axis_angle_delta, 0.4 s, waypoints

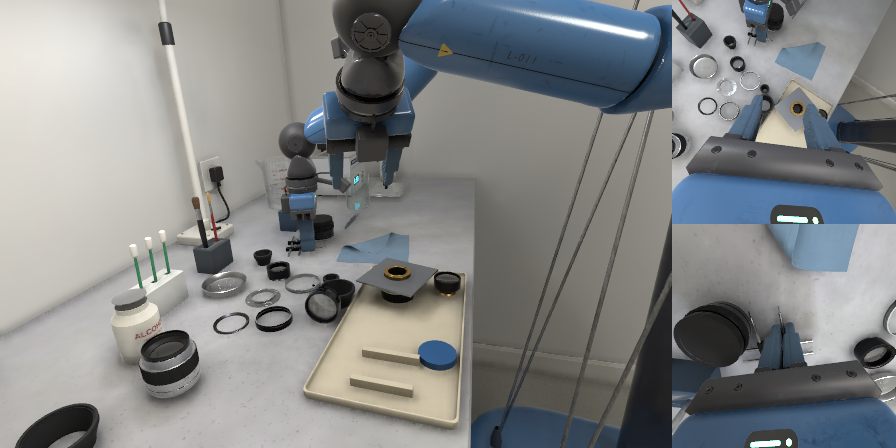R 566 -258 13, 0 0 -100, 6 100 0, 7. L 477 18 220, 0 -64 -77, -100 0 0, 58. Base. Camera 544 517 330, -5 -94 -33, -99 8 -7

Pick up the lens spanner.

right position: -0.5 1.9 4.6; rotation: 0.50 -0.08 0.86 5.8; gripper: 0.0
left position: 0.0 0.0 -0.1; rotation: -0.11 0.24 -0.96 0.2
